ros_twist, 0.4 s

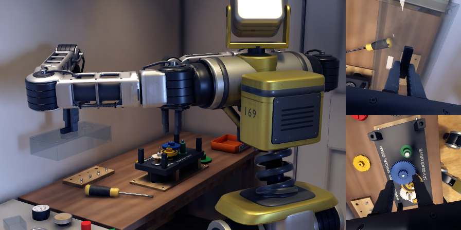R 440 35 150, 0 -1 -100, -87 -50 0, 34. L 425 368 203, 0 0 -100, 87 50 0, 13. Base. Camera -1038 776 600, 87 -44 -24, -45 -89 0

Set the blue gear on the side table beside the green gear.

right_twist: {linear: {x: -0.001, y: 0.002, z: -0.012}, angular: {x: 0.00, y: 0.00, z: 0.00}}
right_gripper: {position: 0.034}
left_twist: {linear: {x: 0.000, y: 0.000, z: 0.000}, angular: {x: 0.00, y: 0.00, z: 0.00}}
left_gripper: {position: 0.000}
cmd_vel: {linear: {x: 0.000, y: 0.000}, angular: {z: 0.000}}
